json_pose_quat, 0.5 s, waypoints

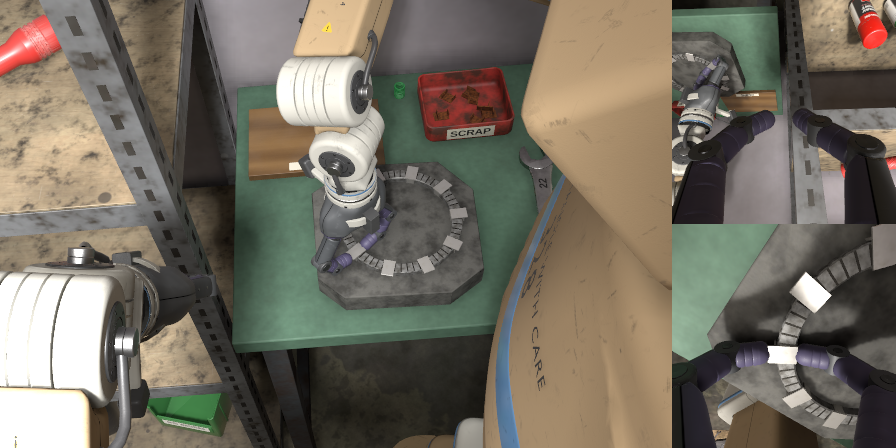R 291 -242 35, -1 -1 -100, -62 -79 1, 18, tips 0 -19 130, 0 16 130. L 420 -32 289, 15 -54 -83, 97 26 0, 14, tips 0 15 146, 0 -15 147. Base. Camera 168 264 896, 15 -53 -83, -98 -19 -6
{"right": {"position": [0.291, -0.242, 0.035], "rotation": [0.004, 0.945, -0.328, -0.003], "gripper": 0.018, "thumb": [0.000, -0.019, 0.130], "index": [0.000, 0.016, 0.130]}, "left": {"position": [0.420, -0.032, 0.289], "rotation": [0.232, 0.582, 0.759, -0.177], "gripper": 0.014, "thumb": [0.000, 0.015, 0.146], "index": [0.000, -0.015, 0.147]}, "base": [0.000, 0.000, 0.000]}

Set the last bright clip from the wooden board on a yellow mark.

{"right": {"gripper": 0.031, "thumb": [0.000, -0.025, 0.131], "index": [0.000, 0.024, 0.131]}}
